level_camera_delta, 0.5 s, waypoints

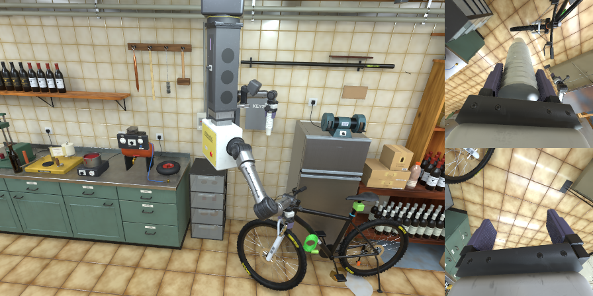R 444 1088 1319, 0 100 0, 40 0 -92, 94. L 405 545 1969, 1 100 1, 67 0 -74, 56. Base. Camera 2157, 1 39 92, 100 -2 0

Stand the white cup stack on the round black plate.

R500500499 L500500500500500500494 B433538531
